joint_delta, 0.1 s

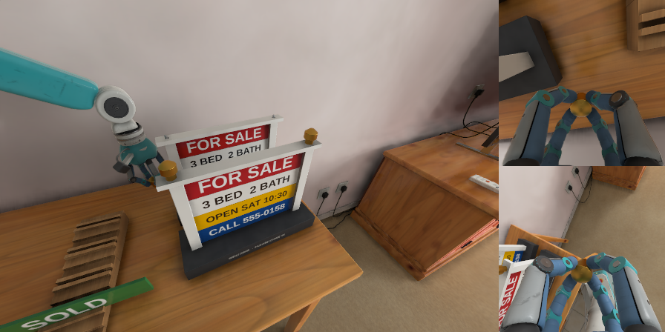R joints 60 53 -54 124 57 -88 -128, 457 -177 336, 44 11 -89, -81 -38 -44, 21, tips 0 -17 122, 17 0 123, 0 18 123, -17 0 123. L joints 35 73 -67 92 78 -55 16, 380 453 88, 1 -6 -100, -98 20 -3, 21, tips 0 16 123, 18 0 122, 0 -18 123, -17 0 123. Torso joints 580. Base. Head 26 37. Camera 154 38 428, 72 35 -60, 44 -90 0

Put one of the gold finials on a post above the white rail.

R500500500500500500500485t499512494i485499493m497483491r515499493 L502546524547521477601485t500489495i486500493m500517492r516500492 E500500
